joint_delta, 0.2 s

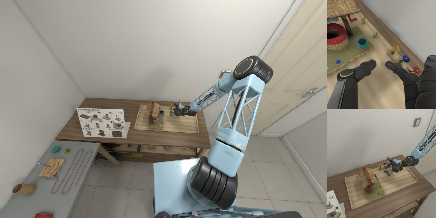R joints 38 59 33 124 -19 -28 40, 722 19 117, 62 35 -70, 61 -77 16, 25, tips 0 -27 176, 30 121 160, 0 21 178, -30 119 162. Torso joints 651. Camera 16 196 998, 64 -7 -76, -10 -99 0

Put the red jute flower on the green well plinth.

R525528484500508419522501t500501500i500505496m500502500r500503497
